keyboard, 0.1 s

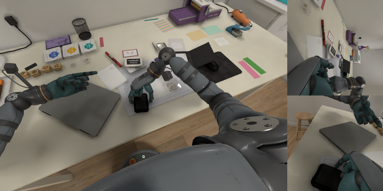R -11 481 250, 3 93 -37, -100 0 -8, 48, tips 15 3 124, 15 89 125, 7 44 74, -10 40 66, -21 39 60. L -206 344 278, 97 -24 3, -11 -55 -83, 70, tips 15 12 123, 16 -102 125, 6 -44 74, -10 -40 66, -22 -39 59. Camera 498, 0 87 50, 100 0 0

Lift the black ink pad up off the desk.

R> x8 thumb 0 3 0 index 0 -3 0
